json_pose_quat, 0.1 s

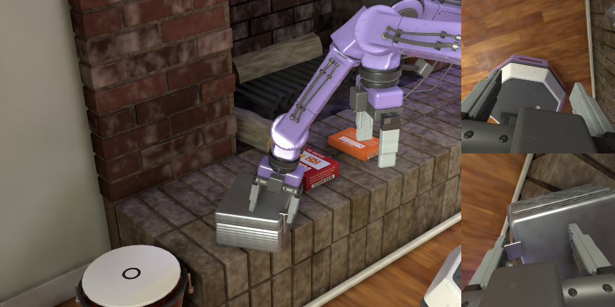R 548 -280 93, 19 -10 -98, 85 -48 21, 79. L 421 -16 372, 1 0 -100, 0 -100 0, 94. Camera 851 971 933, -15 -87 -47, -98 20 -5
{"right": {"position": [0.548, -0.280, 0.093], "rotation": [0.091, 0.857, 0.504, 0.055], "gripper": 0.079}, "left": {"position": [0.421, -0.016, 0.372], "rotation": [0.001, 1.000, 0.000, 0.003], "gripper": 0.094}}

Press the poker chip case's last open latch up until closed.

{"right": {"position": [0.544, -0.279, 0.077], "rotation": [0.058, 0.860, 0.506, 0.034], "gripper": 0.072}, "left": {"position": [0.424, -0.017, 0.370], "rotation": [0.000, 1.000, 0.000, 0.000]}}
